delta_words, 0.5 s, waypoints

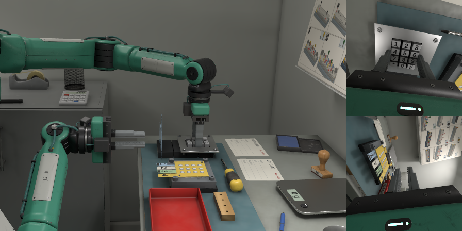R -71 433 1124, 100 1 10, 0 -100 0, 16. L 86 507 1336, 0 100 1, 8 1 -100, 58. Base. Camera 559, 1 31 95, 100 -3 0

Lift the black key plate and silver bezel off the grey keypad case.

R right 2 down 12 tipaway 0 L left 1 down 1 away 1 tipaway 0 open 17
